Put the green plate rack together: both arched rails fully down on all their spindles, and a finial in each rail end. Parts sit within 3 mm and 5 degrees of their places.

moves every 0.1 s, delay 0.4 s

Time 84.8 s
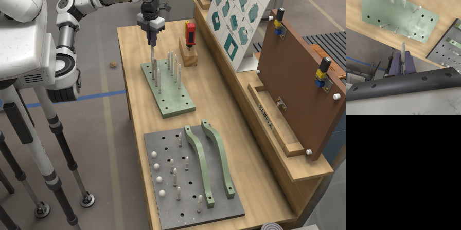C546 R476693547501600499577498436011e393665560

R493531541
R495545531
R496554521
R497557513
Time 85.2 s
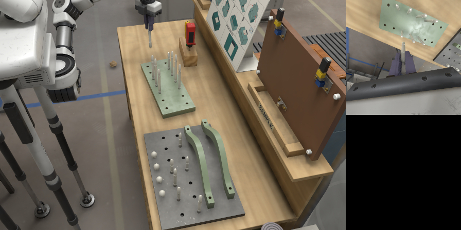C546 R473691568501600499577499436011e389664559

R498557507
R499556504
R500547502
R500535500
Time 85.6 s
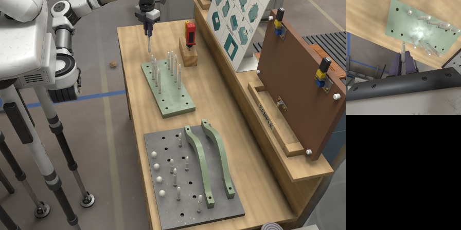C546 R471708577501600499577499436011e386672562

R500519500
hold
hold
hold
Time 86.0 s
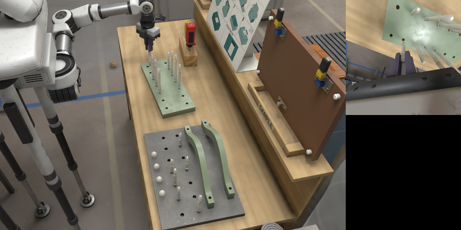C546 R471730579501600499577499436011e383684564

hold
R500508500
R500516500
R500519500
R500517500
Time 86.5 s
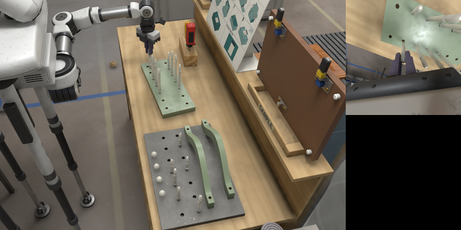C546 R471732579501600499577499436011e383685564

R500516500
R500517499
R500519499
R500523500
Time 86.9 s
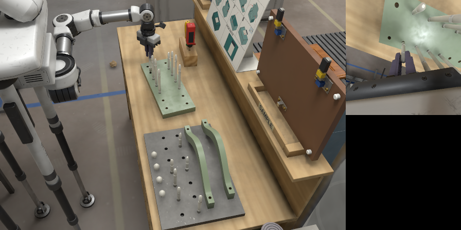C546 R471737579501600499577499436011e383688564

R500517500
hold
R500505500
R500501500
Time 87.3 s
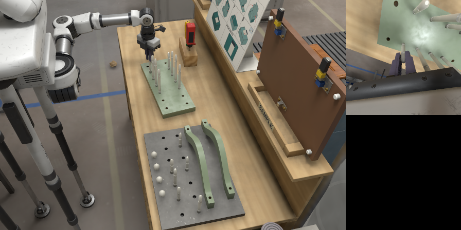C546 R471742579502600500577499436011e382690565

hold
hold
R500500500500501501518
hold
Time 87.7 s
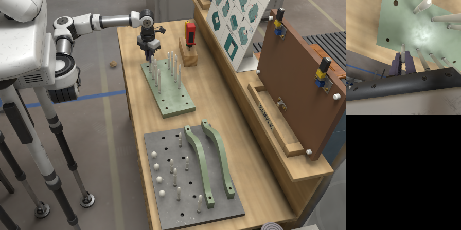C546 R471743579502600500577499437011e382691565

hold
hold
hold
hold
hold
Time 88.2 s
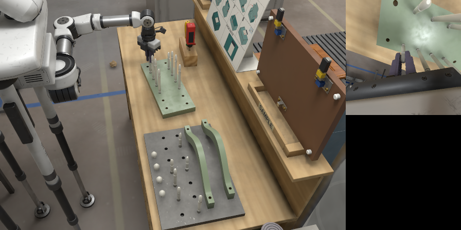C546 R471743579501600500577499436011e382691565

hold
R500488500
R500474500
R501458497
R502451492
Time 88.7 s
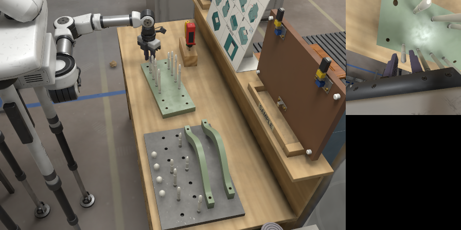C546 R471743579501600500577499436029e383691565

R504449482500499500500
R506455470
R508464459
R509473452
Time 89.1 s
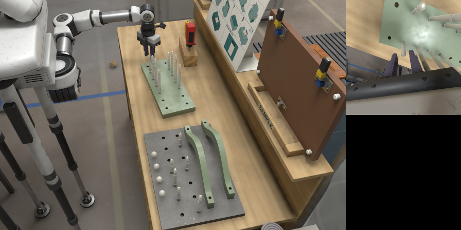C546 R471734579501600500577499436029e383686564

R510481448
R511486446
R511491445e516485497
R511495444e517486497
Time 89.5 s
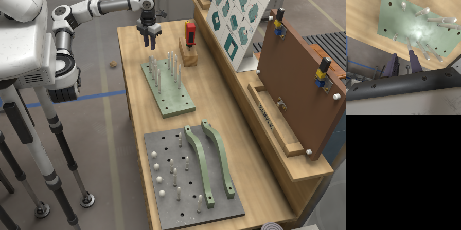C546 R473716568501600500577500436029e385676563

R510498444e520487497
R511500444e524489497
R511501444499500499500e527488495
R511503443e531488493
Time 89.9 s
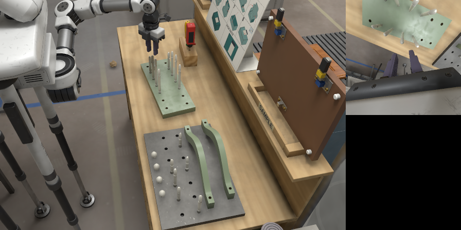C546 R477710546500600500577500436029e391670562

R510505443e536498496
R510506444e543506496
R511507444
R511508444e548504490
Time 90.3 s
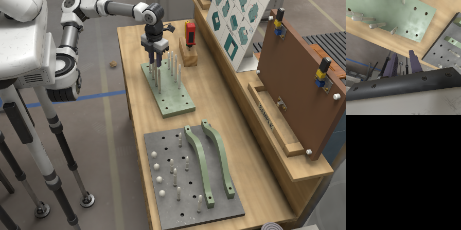C546 R481710524500600500577500436029e401665560

R510509444e551507487
R510510444
R510510444
R510510444e551508475
